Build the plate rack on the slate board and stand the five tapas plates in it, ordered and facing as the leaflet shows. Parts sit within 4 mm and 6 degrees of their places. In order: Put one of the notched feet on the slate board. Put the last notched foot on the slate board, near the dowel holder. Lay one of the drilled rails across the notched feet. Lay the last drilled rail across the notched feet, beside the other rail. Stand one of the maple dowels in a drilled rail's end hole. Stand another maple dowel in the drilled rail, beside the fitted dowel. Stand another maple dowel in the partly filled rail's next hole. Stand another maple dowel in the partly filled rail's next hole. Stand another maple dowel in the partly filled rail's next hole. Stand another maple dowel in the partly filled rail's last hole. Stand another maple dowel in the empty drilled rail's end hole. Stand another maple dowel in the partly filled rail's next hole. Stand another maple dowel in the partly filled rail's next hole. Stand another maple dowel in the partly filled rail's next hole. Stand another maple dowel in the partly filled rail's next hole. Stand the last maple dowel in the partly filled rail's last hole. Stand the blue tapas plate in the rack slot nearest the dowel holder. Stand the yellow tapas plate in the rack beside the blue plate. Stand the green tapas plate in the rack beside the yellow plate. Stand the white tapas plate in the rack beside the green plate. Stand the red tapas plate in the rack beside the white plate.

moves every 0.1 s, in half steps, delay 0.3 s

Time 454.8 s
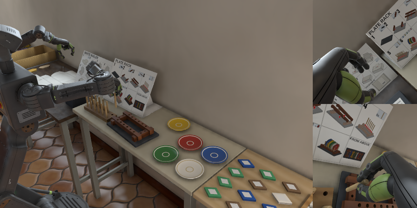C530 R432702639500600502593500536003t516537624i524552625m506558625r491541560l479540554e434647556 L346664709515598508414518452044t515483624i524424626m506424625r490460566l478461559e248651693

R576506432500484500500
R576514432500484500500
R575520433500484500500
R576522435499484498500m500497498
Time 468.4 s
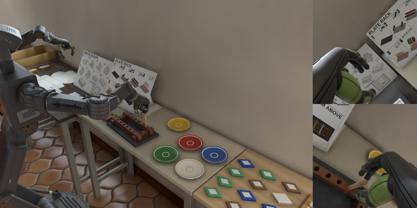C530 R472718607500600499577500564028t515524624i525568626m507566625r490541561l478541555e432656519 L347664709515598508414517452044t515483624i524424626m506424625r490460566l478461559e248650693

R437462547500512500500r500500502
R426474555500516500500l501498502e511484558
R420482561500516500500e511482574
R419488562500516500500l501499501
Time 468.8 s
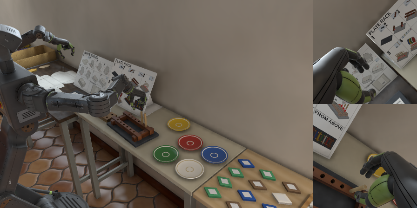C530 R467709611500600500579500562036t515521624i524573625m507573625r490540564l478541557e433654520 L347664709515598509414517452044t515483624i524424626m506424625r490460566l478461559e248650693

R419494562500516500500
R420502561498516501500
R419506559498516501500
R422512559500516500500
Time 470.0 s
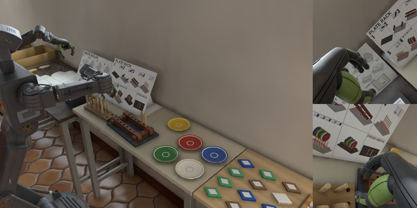C530 R416714653500600500596500530036t515521624i524573625m507573625r490540566l479539559e428654575 L346664709515598508414517452044t515483624i524424626m506424625r490460566l478461559e248650693

hold
hold
hold
hold
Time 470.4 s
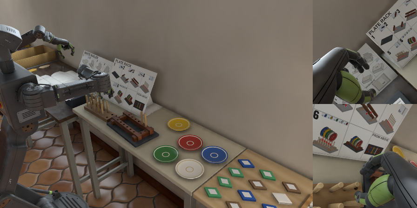C530 R413715656500600500596500527036t515521624i524573625m507573625r490540566l479539559e425656581 L346664709515598508414517452044t515483624i524424626m506424625r490460566l478461559e248650693

hold
R501498494
hold
hold
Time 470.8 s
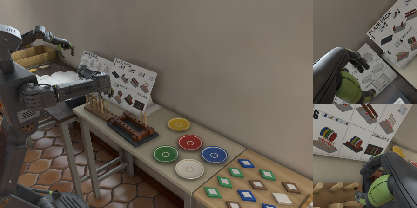C530 R413715656500600500596500527036t515521624i524573625m507573625r490540566l479539559e425656581 L346664709515598508414517452044t515483624i524424626m506424625r490460566l478461559e248650693

hold
R499514498t500505500i500496500m500495500
R497530500
R497534500t500505500i500496500m500495500
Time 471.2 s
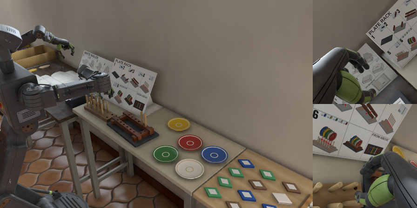C530 R413715655500600500596500527036t515521624i524573625m507573625r490540566l479539559e425656581 L346664709515598508414517452044t515483624i524424626m506424625r490460566l478461559e248650693

R499528498501500502500t500504500i500496500m500495500
R500526497t500504500m500495500
R500520497t500504500i500496500m500495500
R500512497t500504500i500496500m500495500
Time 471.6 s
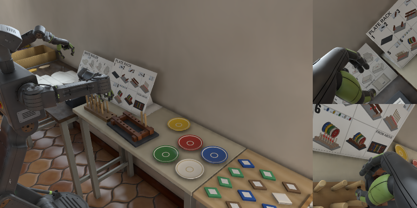C530 R412721656500600500596500527026t515526624i524568625m507567625r490540566l479539559e424658582 L346664709515598508414517452044t515483624i524424626m506424625r490460566l478461559e248650693

Rt500504500i500496500m500495500
Rt500504500i500496500m500495500
Rt500504500i500496500m500495500
Rt500504500i500496500m500495500
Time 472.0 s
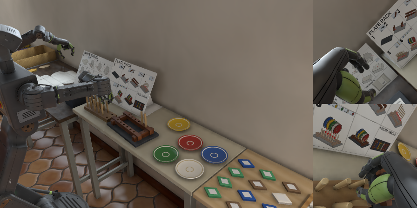C530 R412725656499600500596501527017t515531624i524564625m507562625r490540566l479539559e424661582 L346664709515598508414517452044t515483624i524424626m506424625r490460566l478461559e248650693

Ri500496500m500497500
Rt499500500i500496501m500500499
Ri500496500
Ri500494500
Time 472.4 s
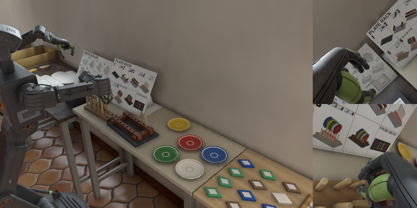C530 R412725656499600500596501527008t515534625i524559625m507556626r490540566l479539559e424661582 L346664709515598508414517452044t515483624i524424626m506424625r490460566l478461559e248650693

Rt500505499i500498499m499498500
R500496497t501510498i499497499m499496499r500501498l500500498
Rt501508498i499500499m500497499r500500497
R500492497i499498499m500496498r500500497l500500497
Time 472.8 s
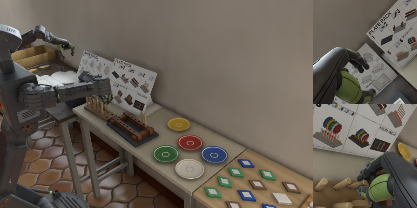C530 R412725656499600500596501527006t515534625i524554626m507557625r490540566l479539559e424661582 L346664709515598508414517452044t515483624i524424626m506424625r490460566l478461559e248650693

R499474496i499497499r500500497
R501454494t501504499m500496499l500501498
R517440483500496500500r500501498
R537436467499490498500
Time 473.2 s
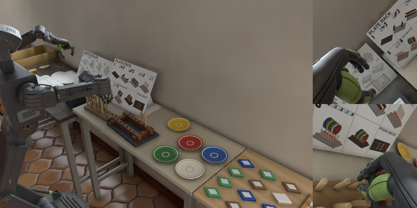C530 R412724656499600500596501527004t515536625i524554625m506556625r490540563l479539557e424661582 L346664709515598508414517452044t515483624i524424626m506424625r490460566l478461559e248650693

R559442452500486500500
R573452440500484500500
R579462435500482500500
R579468435500482500500
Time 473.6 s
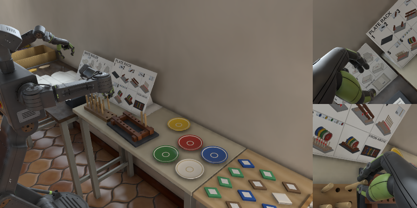C530 R418712651500600500595500532004t516536625i524554625m506556626r490541561l479540555e428654576 L346664709515598508414517452044t515483624i524424626m506424625r490460566l478461559e248650693

R580474437500482500500t500506498m500496498
R582480435500482500500
R583490434500482500500
R585496433503480500500
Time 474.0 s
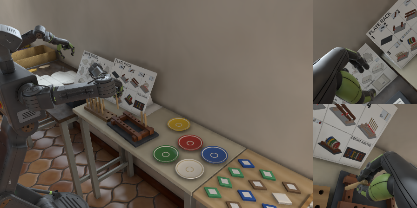C530 R435704638500600500590500544004t516536625i524554625m506556626r490541561l479540555e434649555 L346664709515598508414517452044t515483624i524424626m506424625r490460566l478461559e248650693

R585504433503480500500
R580514437500482500500
R560526450500486500500
R540530467500492500500
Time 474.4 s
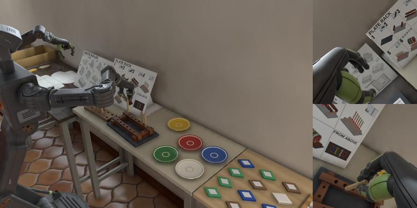C530 R453703623500600500583500556004t516536625i524554625m507555625r490541561l479540555e435650534 L346664709515598508414517452044t515483624i524424626m506424625r490460566l478461559e248651693

R520520483
R505506493502498499500
hold
hold
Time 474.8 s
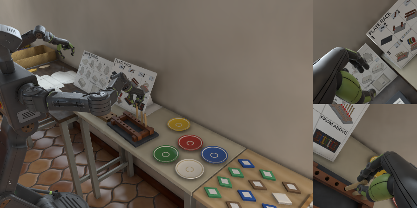C530 R466708614499600500577501563004t516536625i524554625m507555625r490541561l479540555e433653522 L347664709515598508414517452044t515483624i524424626m506424625r490460566l478461559e248651693

R499496498
Rt499506498i500499499r499501499l500500499
R500502500
R503510500
R506514501
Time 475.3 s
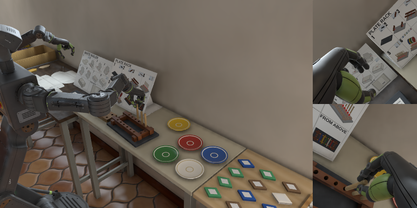C530 R466709613500600501577500564004t516536625i524554625m507555625r490541561l479540555e433654521 L346664709515598508414517452044t515483624i524424626m506424625r490460566l478461559e248651693

R503514500t499504499
R499514498
R499514498
R499516498
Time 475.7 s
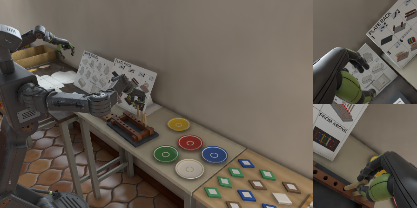C530 R467711614500600500577500564004t515536624i524554625m507556626r490542560l478540554e433654522 L346664709515598508414517452044t515483624i524424626m506424625r490460566l478461559e248651693

R499518498
R497518500
R497518500
R499512498
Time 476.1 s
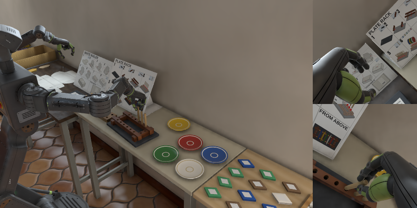C530 R467714614500600500577500564004t515535625i524554625m507555625r490542560l478540554e433656522 L346664709515598508414517452044t515483624i524424626m506424625r490460566l478461559e248651693

R499504498
R497500497
hold
hold
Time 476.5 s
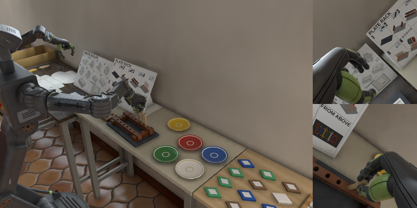C530 R467718614500600500577500564004t515535625i524554625m507555625r490542560l478540554e434657523 L346664709515598508414517452044t515483624i524424626m506424625r490460566l478461559e248651693

R499498498t500503499i500499500m500498499
Rt500501500i500501500m500500501
Rt500498500i500502500m500502500
Rt500496500i500505500m500504500
Rt500489500i500512500m500512499r500500502l500500501
R499494498t500486499i500516500m500516499l500500502
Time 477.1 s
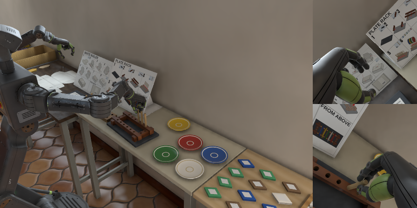C530 R467718614500600500577500564005t515535625i524554625m507556626r490542560l478540554e433657523 L346664709515598508414517452044t515483624i524424626m506424625r490460566l478461559e248651693

R499476498t500490500m500512500r500500503
R494456502t500496500l500500502e500480500 Le500500500
R470450514r500500502e502476509
R442452527r500500502l501500502
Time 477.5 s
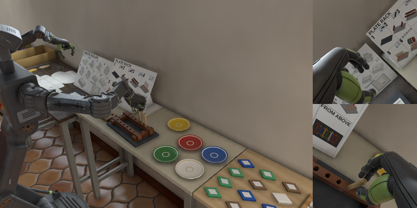C530 R467718614500600500577500564026t515525625i524566625m507567625r490541561l478540555e433657523 L347664709515598508414517452044t515483624i524424626m506424625r490460566l478461559e248651693

R421460539
R410472545r500500502
R406486549r500499501l500499501
R404492550
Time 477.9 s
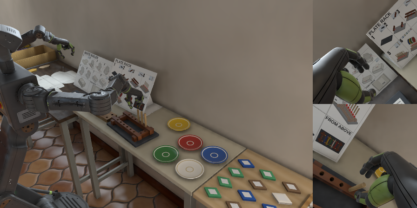C530 R461709617500600501577500564036t515521625i524572625m507573625r490541564l478540557e434653524 L347664709515598509414518452044t515483624i524424626m506424625r490460566l478461559e248650693

R403500549r500499501
R404508548l501500501e499496581
R406518546497500500500e494498590
R409522547
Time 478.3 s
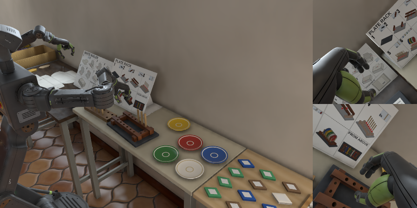C530 R441705628500600501577499564036t515521625i524572625m507573625r490541565l478539559e435651536 L346664709515598508414517452044t515483624i524424626m506424625r490460566l478461559e248650693

R409530547
R415532542
R435528531
R457520520
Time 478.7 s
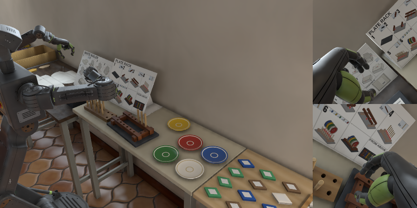C530 R420709640500600500577500564036t515521625i524572625m507573625r490540566l479539560e435652554 L346664709515598508414517452044t515483624i524424626m506424625r490460566l478461559e248650692

R479508509
hold
hold
hold
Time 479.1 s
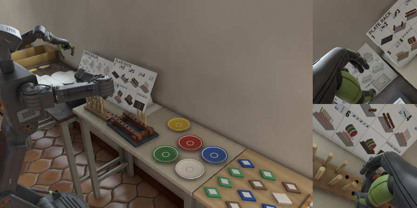C530 R406715648500600500577500564036t515521625i524572625m507573625r490540566l479539560e431655569 L346664709515598508414517452044t515483624i524424626m506424625r490460566l478461559e248650692

R500514497t500506500i500496500m499495500
R500530497
R501534494t500505500m500495500
R502530496501500502500t500505500i500496500m500495500
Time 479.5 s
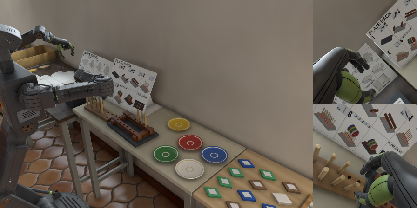C530 R405715648500600500577500564036t515521625i524572625m507573625r490540566l479539560e430656570 L346664709515598508414517452044t515483624i524424626m506424625r490460566l478461559e248650693

R500526497t500504500m500495500
R500520497t500505500i500496501m500495500
R499512496t500504500i500496500m500495500
Rt500505500i500495500m500495500
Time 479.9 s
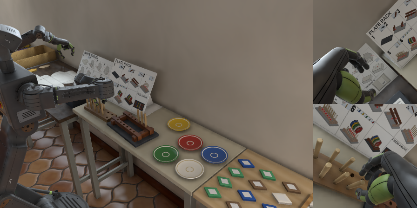C530 R405722648500600500577500564024t515528625i524568625m506566625r490540566l479539560e430659570 L346664709515598508414517452044t515483624i524424626m506424625r490460566l478461559e248650692

R500498497t500505500i500494500m500495500
Rt500505500i500495500m500495500
Rt500505500i500494500m500495500
Rt499500500i500494500m500500499
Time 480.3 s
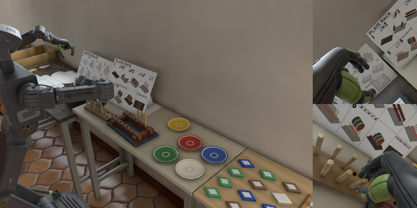C530 R405725648499600500577500564013t515533625i524563625m506560625r490540566l479539560e430661570 L346664709515598508414517452044t515483624i524424626m506424625r490460566l478461559e248650692

Ri499494500
Rt500507498i499498499m500496498l500500499
Rt502513496i499498498m500493498r500500497l500500497
Rt502510497i499500499m500495499
